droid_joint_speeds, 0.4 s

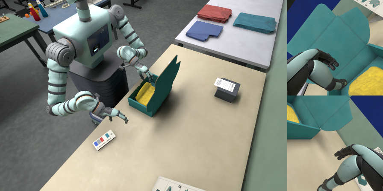R joints 4 38 16 131 72 -91 27, 434 -335 893, 23 2 -97, 93 28 22, 79, tips 12 -7 104, 18 86 105, 4 85 105. L joints 49 7 -50 119 32 -130 101, 455 -44 937, 37 -4 -93, -92 9 -37, 35, tips 13 -15 104, 18 -63 105, 4 -62 105. Torso joints 217. Base. Camera 749 -586 1579, -32 52 -79, 88 47 -4

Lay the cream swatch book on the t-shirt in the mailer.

[-0.23, -0.06, 0.21, -0.01, -0.29, -0.41, 0.87, 0.02, 0.000, 0.000, 0.000, 0.000, 0.000, 0.000, 0.000, 0.000, 0.000, 0.00, 0.00, 0.00, 0.00, 0.00, 0.00, 0.00, 0.57, 0.000, 0.000, 0.000, 0.000, 0.000, 0.000, 0.000, 0.000, 0.000, -0.001, 0.000, 0.000, 0.000]
